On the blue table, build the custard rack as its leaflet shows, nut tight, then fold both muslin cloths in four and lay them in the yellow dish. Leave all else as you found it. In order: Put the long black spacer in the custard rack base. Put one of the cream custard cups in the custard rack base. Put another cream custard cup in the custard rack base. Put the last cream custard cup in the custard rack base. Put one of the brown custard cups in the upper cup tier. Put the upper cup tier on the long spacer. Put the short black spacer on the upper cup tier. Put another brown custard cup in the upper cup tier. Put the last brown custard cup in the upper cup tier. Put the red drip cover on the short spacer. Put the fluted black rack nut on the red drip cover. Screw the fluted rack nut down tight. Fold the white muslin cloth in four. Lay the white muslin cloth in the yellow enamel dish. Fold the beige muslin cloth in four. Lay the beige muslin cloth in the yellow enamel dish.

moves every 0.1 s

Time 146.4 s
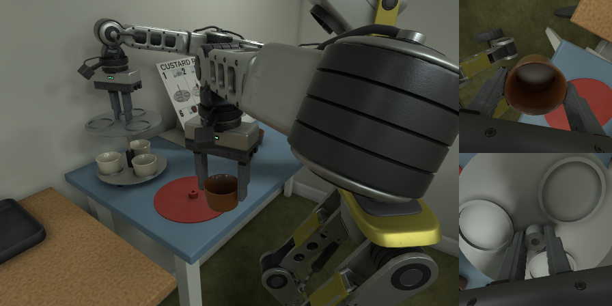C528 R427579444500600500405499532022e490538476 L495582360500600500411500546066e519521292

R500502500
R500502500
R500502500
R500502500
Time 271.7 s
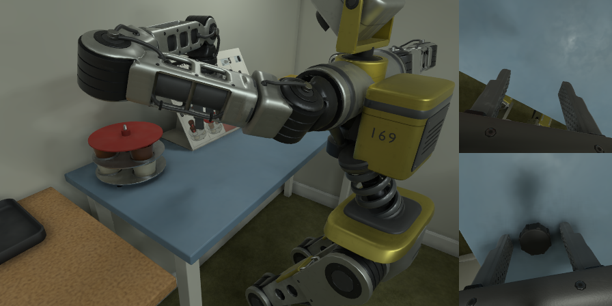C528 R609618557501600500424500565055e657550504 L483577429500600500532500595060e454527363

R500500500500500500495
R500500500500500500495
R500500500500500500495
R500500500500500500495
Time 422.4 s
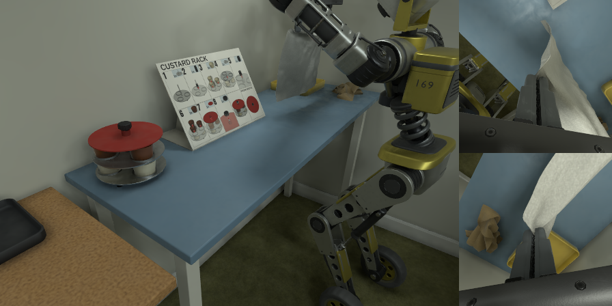C528 R600535590500600500402500481002e668503593 L562534542500600500502500600002e538502478

hold
hold
hold
hold
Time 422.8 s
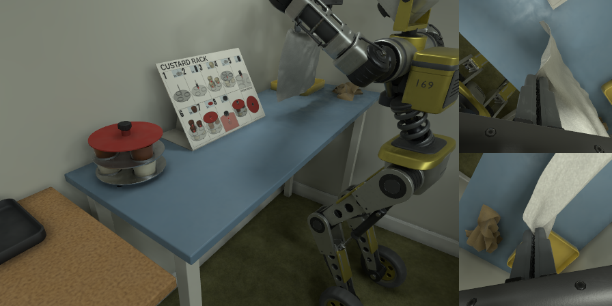C528 R600535590500600500402500481002e668503593 L562534542500600500502500600002e538502478

R499504503500502500500 L498504503500497500500
R497508507500505500500 L496508507500494500500
R494511510500508500500 L494511510500492499500
R493513512500509500500 L494513511500491499500
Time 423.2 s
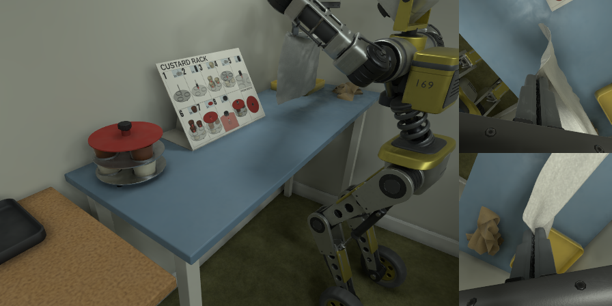C528 R599538592500600499401500487002e667504594 L560537545500600500494500600002e537503479

R493513512501509500500 L493514512500490500500
R494513512501510500500 L493515512500490500500
R493514513500510500500 L493515512500490500500
R493515512500510501500 L493514512500489500500
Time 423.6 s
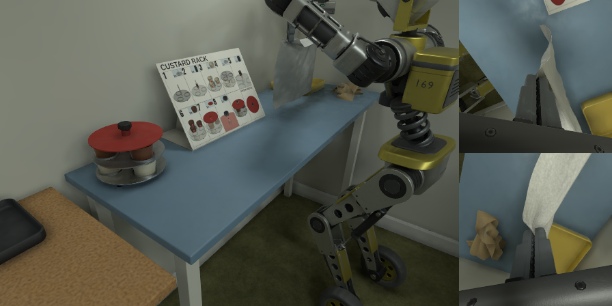C528 R595545599500600500400500504002e665507595 L557544551501600500477500597002e537505483

R496516510500511501500 L495516510500488500500
R499517507500511500500 L498517507500488500500e500501503
R503516502501510500500 L502517502500490500500
R508516497501508500500 L506516498500491500500
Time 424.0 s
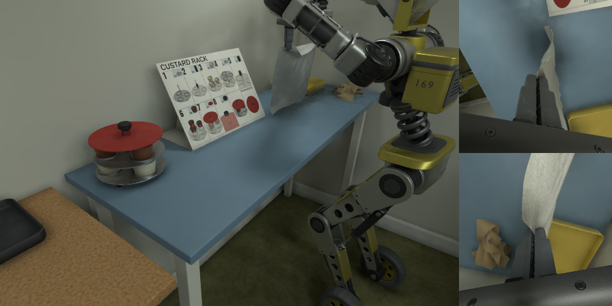C528 R595552601500600501402500519002e666509597 L557552553501600500461501592002e537506485

R511515493500507500500 L509515494500492500500
R511514492500507500500 L511514491500493500500
R511513492500506500500e512500501 L511514490500494500500
R512512492500506500500e512499501 L511513490500494500500
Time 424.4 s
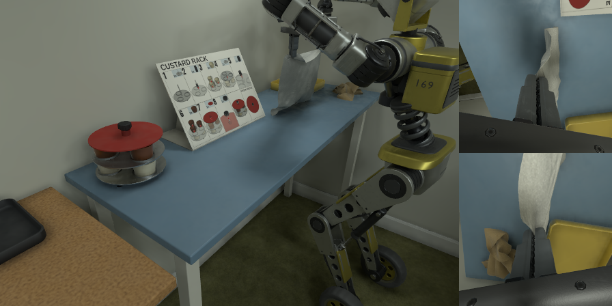C528 R600558597500600501404499528002e672510598 L561558550501600500453500588002e535507482

R512512491500506500500e512501502 L511513491500493500500
R512513491500506499500e511502502 L512513491500493500500
R512514492500507499500 L511513490500494500500
R512513492500507500500 L511513490499494500500
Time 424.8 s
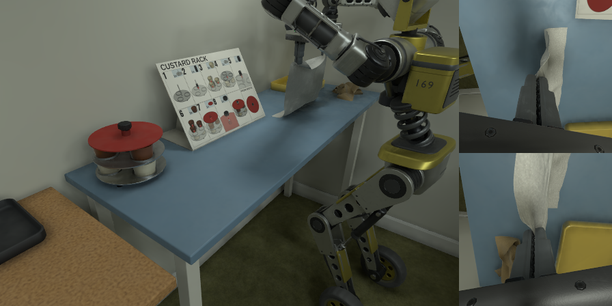C528 R605565593500600500408500538002e677511599 L567564545501600501443500582002e534507480

R512513491500506500500 L511513490499494500500
R512513492500506500500 L511513491500494501500
R512513492500506500500 L511513490500494501500
R513512491500505499500 L512513490499494500500
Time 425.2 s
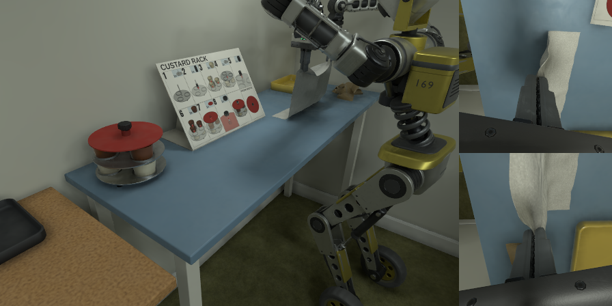C528 R610570589499600500411499546002e681513600 L572570541500600501436500577002e534507480

R513512491500505499500 L511512490499495500500e502497499
R512512492500505500500 L511512490499495500500e503496499
R513512492500505500500 L512512490500495500500
R513512492501505499500 L512513489500495500500
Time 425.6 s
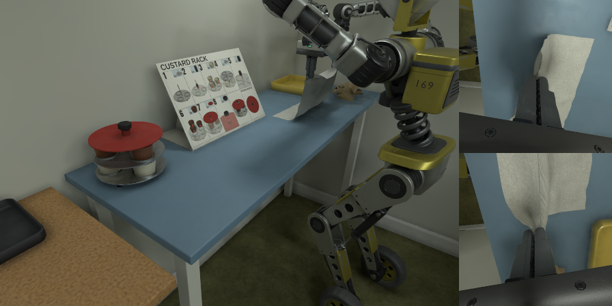C528 R616576584499600500415500552002e686515601 L577576537501600501430500572002e535507480

R512512491501505499500e507500500 L512513489499496500500
R512512491500505500500e508500499 L512512490499496501500
R512512492500505500500 L512512491500495501500
R512512492500504500500 L512512491500495500500
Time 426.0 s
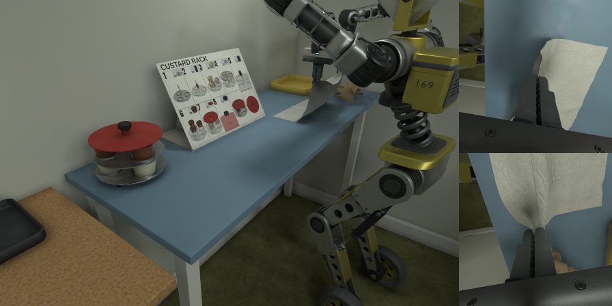C528 R621581580500600500419499558002e689515601 L583581533500600500425500567002e536506481

R511511492500504500500 L510511491500496500500
R510510493500504500500 L509510492500496500500
R508507495 L507507494
R505505497500502499500 L504505496499498500500
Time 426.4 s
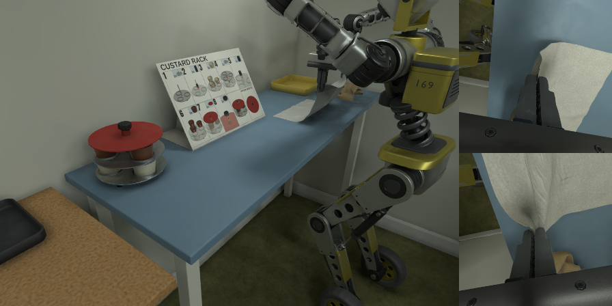C528 R625585577499600500421499562002e692517601 L586585530500600501422500563002e537505483

R502503498 L502503498
L501501499
hold
hold
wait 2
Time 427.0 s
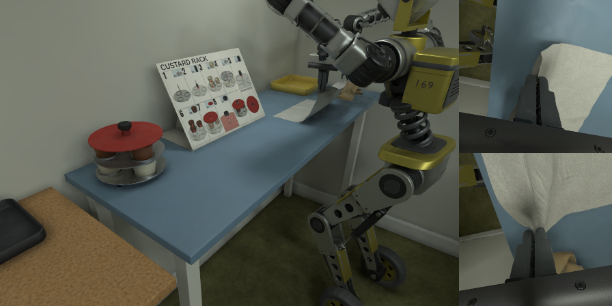C528 R625586577500600500422500563002e692517601 L587585529501600500422500563002e537505483

R497501503500502500500 L496501502500498500500
R494504506501505500500 L492504505500495500500
R491506507501508500500 L489506508500493500500
R489507508500509500500 L487507509500492501500
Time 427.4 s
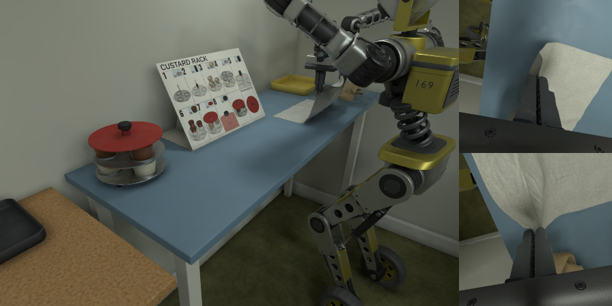C528 R622587579500600500426500568002e689517601 L584587531501600500418500558002e536506483

R488507510500509500500 L486507509500491501500
R488507510500509500500 L487508509500491500500
R489508509500510500500 L487508509500491500500
R489508508501510500500e489498500 L487508509499490501500e500501504
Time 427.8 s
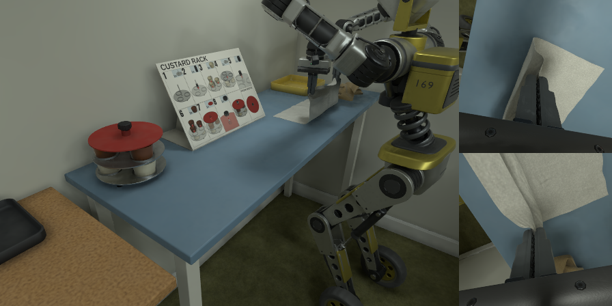C528 R617590583500600500437500578002e685518603 L578590536501600500411500546002e535509484

R489508509501510500500e489498500 L487508510500489501500e501500504
R489508509500511501500e490501501 L487508509500489500500
R489510508500511500500 L487509509500489500500
R489510508500511500500 L488509509500489501500
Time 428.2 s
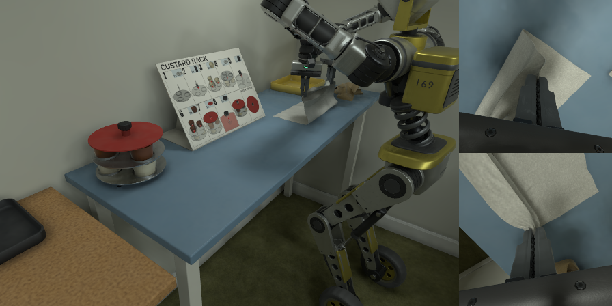C528 R612594587500600500450500587002e680518603 L572594540500600500405500530002e535510486

R489509508500511500500 L488510509500489500500
R490510508501511500500 L488510509500489500500
R490511507501511500500 L488511509500489500500
R491512507500511501500 L489512508500489500500
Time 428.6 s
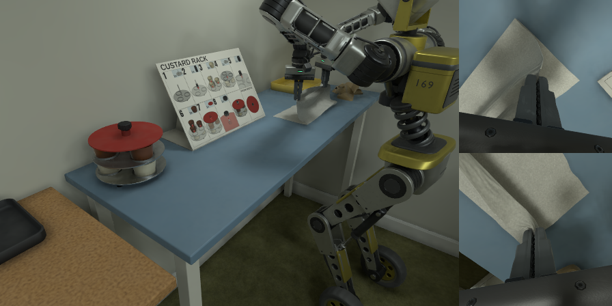C528 R608599590500600500466500594002e674520604 L567599544500600500401500514002e534512488

R491512507500510501500 L490512508500490501500
R492512507500510500500 L491513507500490501500
R492512507500510500500 L490513507500490500500
R492513506500510500500 L490513507501490500500
